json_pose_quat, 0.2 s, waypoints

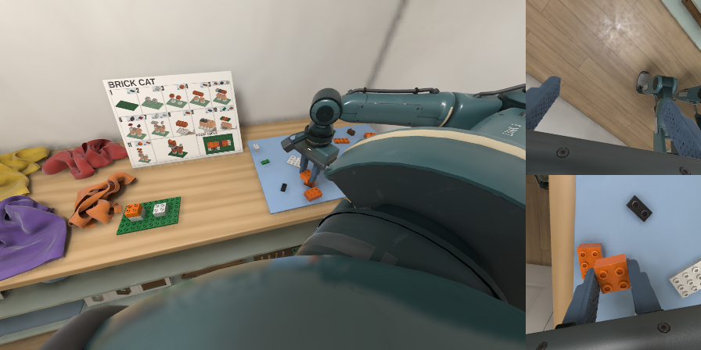R 257 -408 85, 0 -1 -100, 99 -15 0, 31. L 336 469 225, 0 0 -100, 0 -100 0, 110. Base. Head -44 46. Camera 87 -56 464, 50 -48 -72, -69 -72 0
{"right": {"position": [0.257, -0.408, 0.085], "rotation": [0.003, 0.758, 0.653, -0.002], "gripper": 0.031}, "left": {"position": [0.336, 0.469, 0.225], "rotation": [0.000, -1.000, 0.000, 0.000], "gripper": 0.110}, "base": [0.000, 0.000, 0.000], "head": [-0.767, 0.806]}

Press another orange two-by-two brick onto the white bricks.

{"right": {"position": [0.292, -0.358, 0.085], "rotation": [0.003, 0.774, 0.633, -0.002], "gripper": 0.001}, "base": [0.000, 0.000, 0.001], "head": [-0.765, 0.806]}
